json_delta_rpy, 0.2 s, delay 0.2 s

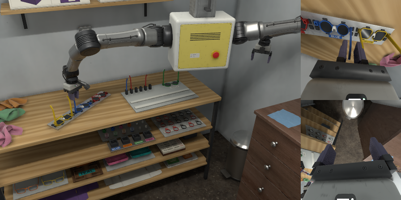R 241 -520 245, 0 0 -100, -57 -82 0, 94. L 90 709 130, 3 4 -100, -76 65 0, 21. Base. Camera -1389 459 959, 85 -12 -51, -14 -99 0

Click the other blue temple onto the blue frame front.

{"left": {"position": {"x": -1.2, "y": -24.8, "z": 6.5}, "rotation": {"roll": -0.5, "pitch": -0.1, "yaw": 9.3}}}
